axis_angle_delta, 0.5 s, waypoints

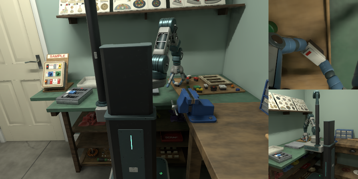R 476 -324 40, 5 -5 -100, 71 70 0, 39, tips 0 -29 156, 122 0 140, 0 29 156, -122 0 140. Base. Camera -894 -99 539, 92 10 -37, 8 -100 -6

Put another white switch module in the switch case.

position: 0.0 0.1 3.0; rotation: -0.12 0.01 0.99 0.3; gripper: 2.3; thumb: 0.0 2.7 -1.3; index: -1.4 0.0 1.0; middle: 0.0 -3.9 -2.3; ring: 1.4 0.0 1.0
base: 0.0 0.0 0.0
